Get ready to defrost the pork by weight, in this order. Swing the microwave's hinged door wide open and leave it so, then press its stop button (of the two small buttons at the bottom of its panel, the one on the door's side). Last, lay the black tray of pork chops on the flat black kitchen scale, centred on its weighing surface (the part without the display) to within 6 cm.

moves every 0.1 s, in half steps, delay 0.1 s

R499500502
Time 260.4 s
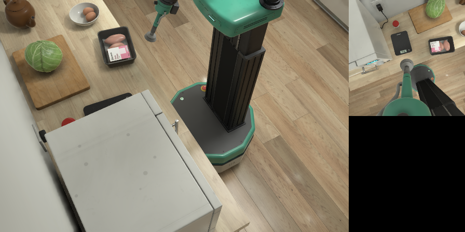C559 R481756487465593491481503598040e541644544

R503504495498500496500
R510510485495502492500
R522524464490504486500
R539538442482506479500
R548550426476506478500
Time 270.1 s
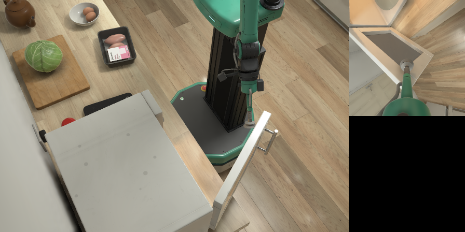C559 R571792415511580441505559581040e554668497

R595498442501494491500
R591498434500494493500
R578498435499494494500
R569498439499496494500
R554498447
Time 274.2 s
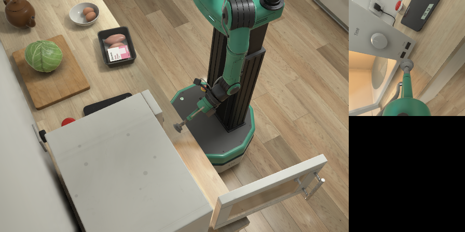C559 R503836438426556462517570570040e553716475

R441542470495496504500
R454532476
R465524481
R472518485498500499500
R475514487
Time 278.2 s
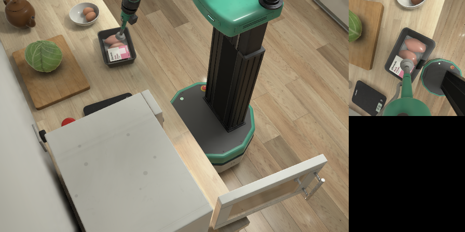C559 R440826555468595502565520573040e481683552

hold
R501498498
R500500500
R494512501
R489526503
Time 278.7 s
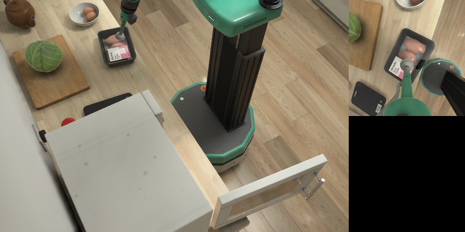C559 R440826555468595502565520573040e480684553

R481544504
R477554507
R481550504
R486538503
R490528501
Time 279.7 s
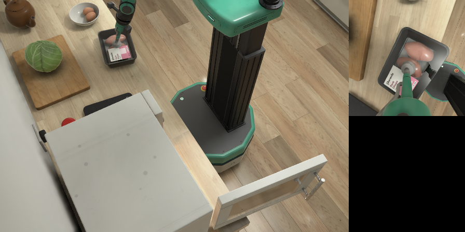C559 R433843556468595502565520573040e473701554

hold
R504502500500500500460
hold
hold
hold
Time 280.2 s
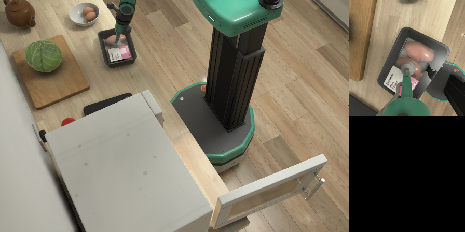C559 R433844556469595502565520573000e472701554

hold
hold
hold
hold
hold
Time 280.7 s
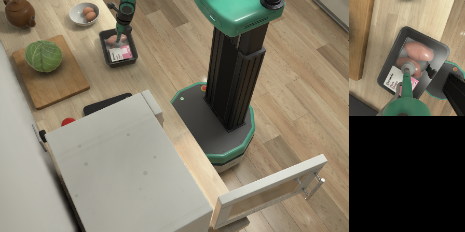C559 R434844556470595501565519573000e472702554

R494492501501500503500
R494478501501500498500
R494456501500500496500
R497442501500500496500
R497444501499500497500
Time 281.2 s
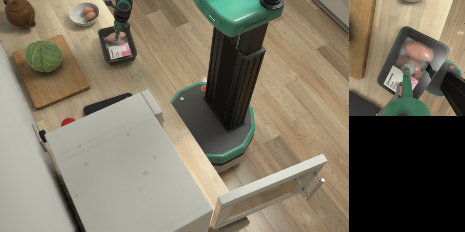C559 R433838556474596502566517573000e473698554

R497460501
R497480501
hold
hold
R496498502500500504500
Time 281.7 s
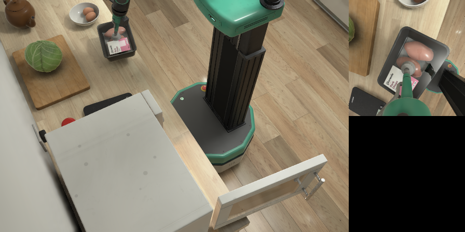C559 R434831556476597502566515573000e476690554

hold
R497498501500500504500
hold
hold
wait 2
R496500502500500504500
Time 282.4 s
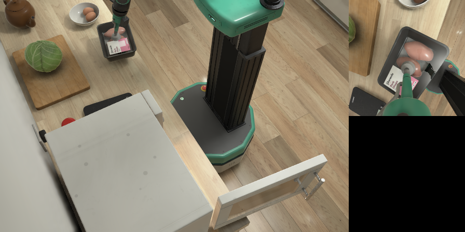C559 R434831556475597501566516573000e476690554

R493500503
hold
hold
hold
hold
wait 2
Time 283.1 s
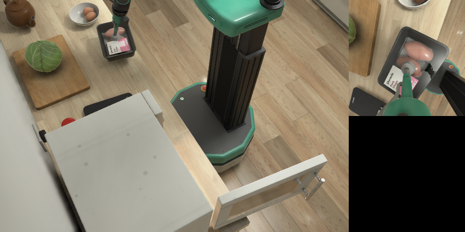C559 R433832556474597501566517573000e476690554

hold
Re518500497
Re520504498
R497498493
R496496481
R494492456501498503500
R494490430
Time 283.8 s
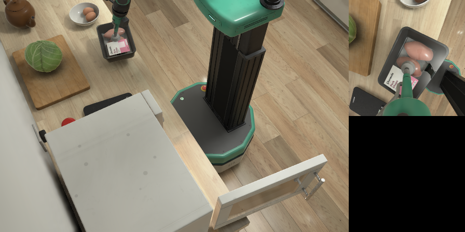C559 R433831555474596501566517573000e476691553

R495488410501496503500
R493486394
R488484387501496503500e611538442
R485484387500496504500e624548452
R486474371e622542449
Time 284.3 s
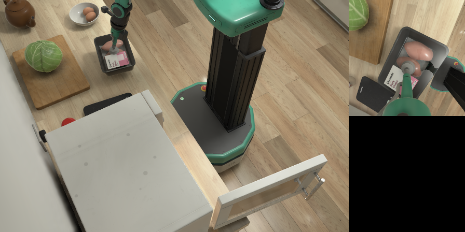C559 R433830533473596501564517575000e475689537

R487466343502496501500e605536429
R491480322506496494500e580546413
R480482301509494494500e572552403
R477482271509494494500e575564391
R478478225e578574367
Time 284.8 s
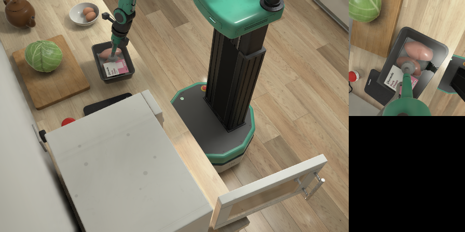C559 R433829522468595496561524576000e483691533

R477478177509490496500e579588342
R476482129e580606319
R473492085509488496500e579630297
R471506044e580658277
R470528026509486496500e578682266
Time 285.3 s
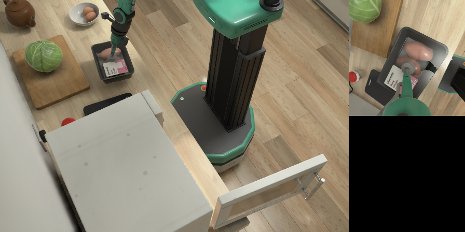C559 R432828523468595496561524576000e483691533

R472552023e575704262
R470566022e575714259
R471576020e575722259
R471580020e573726258
Re573726258
Re573726258
Re573726258
Re573726258
Re573726258
Re573726258
R497498501501500503500
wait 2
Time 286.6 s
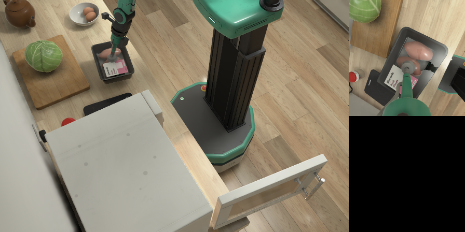C559 R432829523468595496561524576000e484691533

hold
hold
R495496497498500499500
R495496490492498490500
R493494477486498482500
R490492459488498485500
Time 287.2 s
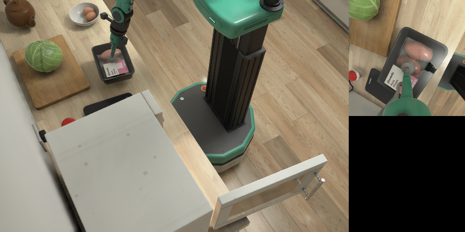C559 R433829521473596492561524575000e482691534

R490490437493498493500e492496471
R488488413497496501500e505500451
R489486397
R492488391500498504500
R491490390500498504500
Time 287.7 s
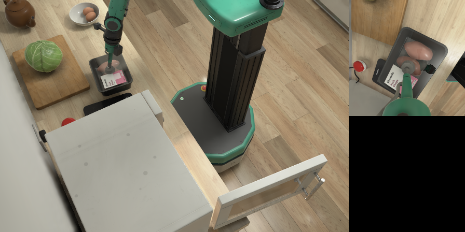C559 R432827502479597487561523576000e478690526

R491492390500498504500
R491494390
R494498393496498502500
R493504397
R492520408494498501500
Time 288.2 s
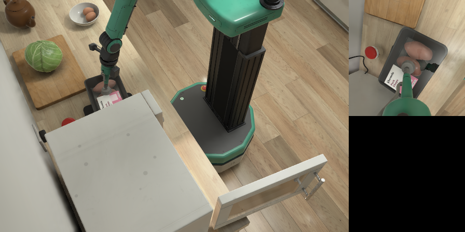C559 R430827474479597486559524577000e482695510

R494538426496498502500
R496548457
R496546483499498502500
R497536501
R502528504
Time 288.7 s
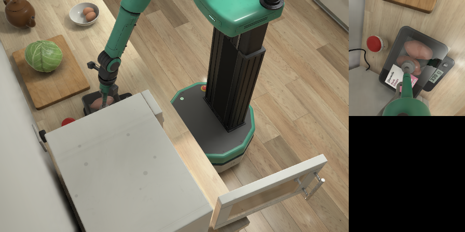C559 R429836461479597486558524578000e483708502

R502522501
hold
hold
R502516504493500496530
hold
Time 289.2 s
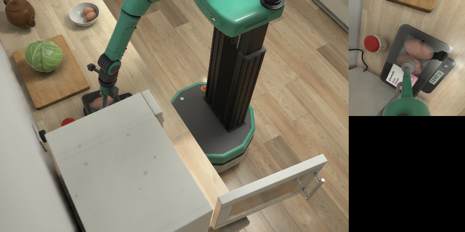C559 R429837461479597487558523578000e483711501

hold
hold
R506504506
R508490510
R511480512
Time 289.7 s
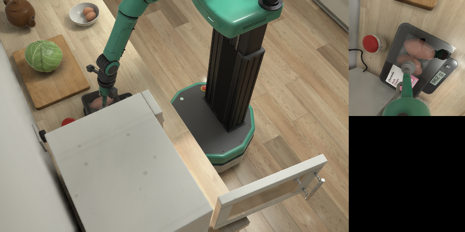C559 R429839461480597485558524578040e482710502

R517462515
R521442520
R522420521
R529414525
R532420527
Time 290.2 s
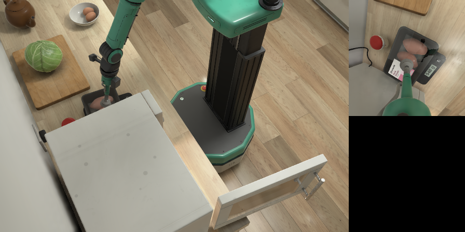C559 R433825464480597484558525577040e485697504

R529432525
R522454521
R515472514
R509488508
hold
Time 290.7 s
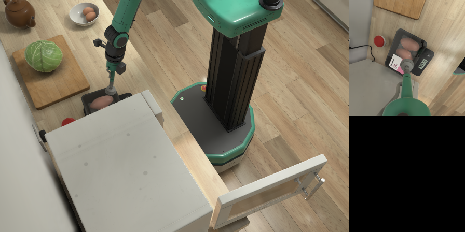C559 R439812469480597484558525577040e491682509

R501498503
hold
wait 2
R502498504
R504496505
hold
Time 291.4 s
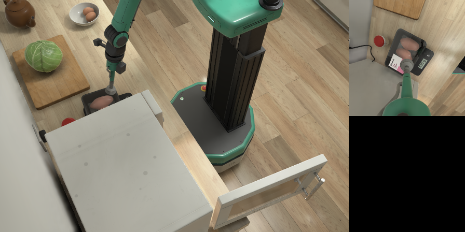C559 R439812469480597484558524578040e491682509

R503496502
hold
R501498503
hold
hold
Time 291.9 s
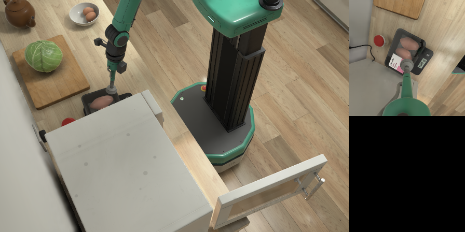C559 R440811469480597484558524578040e491681509

hold
hold
hold
hold
hold
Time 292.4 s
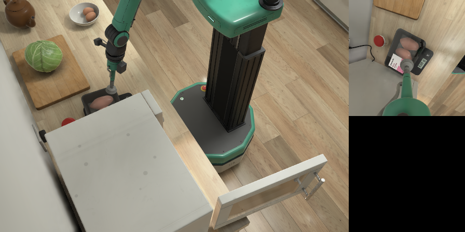C559 R440811469480597484558524578040e491681509

done
